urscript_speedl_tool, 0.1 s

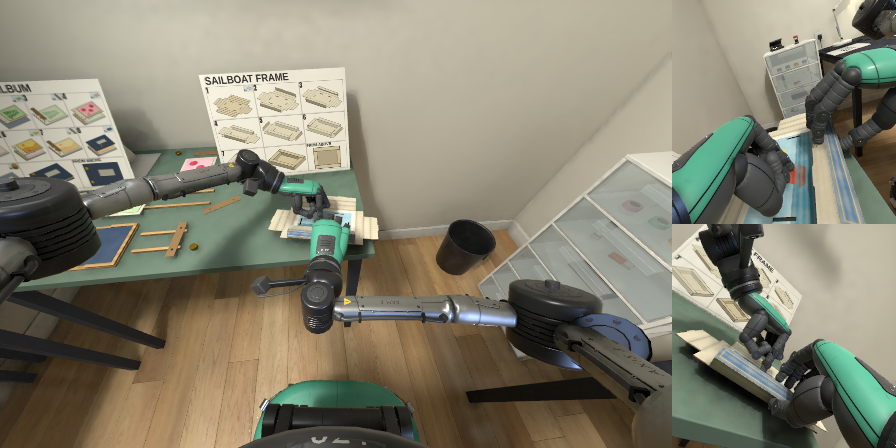R -26 436 320, 5 79 61, 7 -61 79, 21, tips 15 28 125, 21 64 125, 4 63 126, -13 62 121, -28 58 109. L -42 455 388, 37 88 -30, -92 30 -25, 0, tips 21 -44 80, 18 -46 124, 6 -44 74, -10 -40 66, -23 -39 59. Base. Head 1 41. Camera 489, 0 77 63, 100 0 0

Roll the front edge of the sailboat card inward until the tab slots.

speedl(in_tool([0.000, -0.005, -0.009, 0.00, 0.00, 0.00]), a=5) # right
rq_move(239) # right
set_thumb([0.000, 0.000, 0.000]) # right
set_index([0.000, 0.000, 0.000]) # right
set_middle([0.000, 0.000, 0.000]) # right
set_ring([0.000, 0.000, 0.000]) # right
set_little([0.000, 0.000, 0.000]) # right
speedl(in_tool([0.003, 0.002, 0.001, 0.00, 0.00, 0.00]), a=5) # left
rq_move(255) # left
set_thumb([0.000, 0.000, 0.000]) # left
set_index([0.009, 0.001, -0.001]) # left
set_middle([0.000, 0.000, 0.000]) # left
set_ring([0.000, 0.000, 0.000]) # left
set_little([0.000, 0.000, 0.000]) # left
set_base([0.000, 0.000, 0.00])
set_head([0.00, 0.00])
